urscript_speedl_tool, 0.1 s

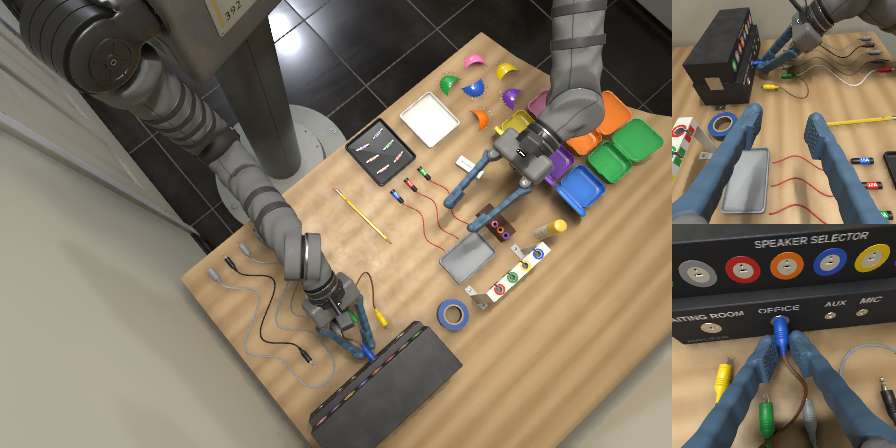R 46 935 -59, 44 64 -63, -76 -12 -64, 12. L 228 812 184, -65 42 -63, -59 24 77, 45. Camera 1747, -1 98 20, 100 1 0

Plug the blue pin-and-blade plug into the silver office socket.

speedl(in_tool([-0.018, 0.002, -0.005, 0.00, 0.00, 0.00]), a=5) # right
rq_move(255) # right
speedl(in_tool([0.000, 0.000, 0.001, 0.00, 0.00, 0.00]), a=5) # left
rq_move(162) # left
